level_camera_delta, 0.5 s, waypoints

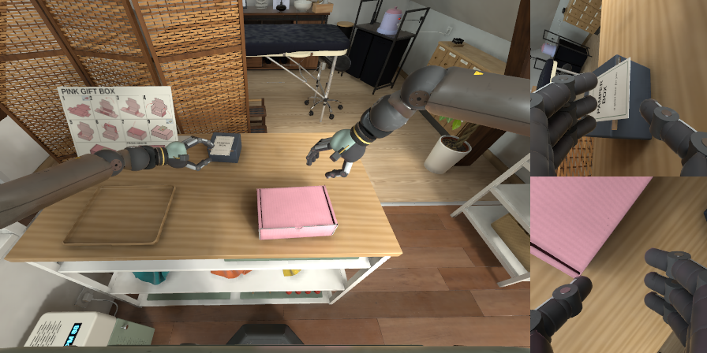R 173 458 444, -42 89 18, -68 -43 59, 48, tips 0 -34 145, 23 32 147, 0 31 147, -23 31 146. L -216 527 579, 76 38 53, -5 84 -54, 39, tips 0 29 145, 23 -27 147, 0 -28 147, -23 -28 147. Base. Head 0 49. Camera 1490, 0 75 66, 100 0 0

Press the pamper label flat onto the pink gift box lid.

R500500500500500500501t500500500i500500500m500500500r500501500 L524510519500500500501t500501500i500500500m500500500r500500500 B500500500 E500500
